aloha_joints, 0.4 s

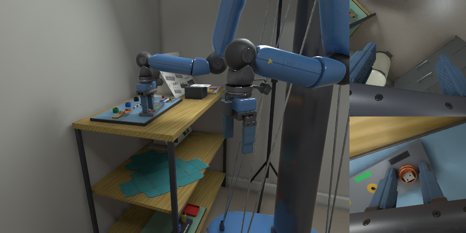R joints 17 6 95 0 -101 26, 456 -333 905, 0 0 -100, 68 73 0, 36. L joints 0 -23 129 0 -106 0, 288 215 939, 0 0 -100, 0 100 0, 94. Torso joints 795. Base. Camera 578 749 1200, -21 -93 -30, -97 24 -5
[-0.001, -0.402, 2.251, 0.000, -1.849, 0.001, 1.00, 0.303, 0.104, 1.666, 0.001, -1.768, 0.452, 0.39, 0.795, 0.000, 0.000, 0.000]

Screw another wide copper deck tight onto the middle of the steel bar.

[-0.001, -0.402, 2.251, 0.000, -1.849, 0.001, 1.00, 0.302, 0.111, 1.693, 0.001, -1.802, 0.449, 0.39, 0.795, 0.000, 0.000, 0.000]
